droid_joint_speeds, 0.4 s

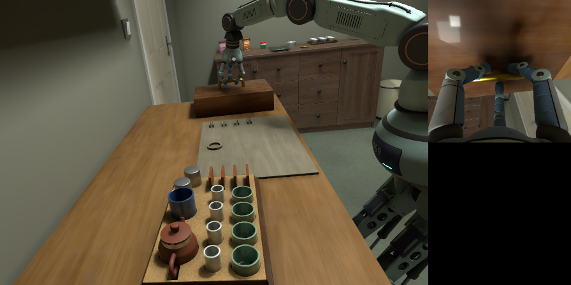R joints 50 61 36 8 68 -22, 462 -561 129, 12 -12 -99, 86 -48 17, 38, tips 0 -27 146, 23 13 146, -23 13 147. Torso joints 255. Base. Camera 520 782 437, 3 -91 -41, -99 1 -11

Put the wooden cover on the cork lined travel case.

[-0.01, 0.02, 0.04, 0.00, -0.06, 0.01, 0.85, 0.000, 0.017, 0.000, -0.013, -0.009, 0.000, 0.015, -0.007, 0.000, 0.000, 0.000, 0.000, 0.000]
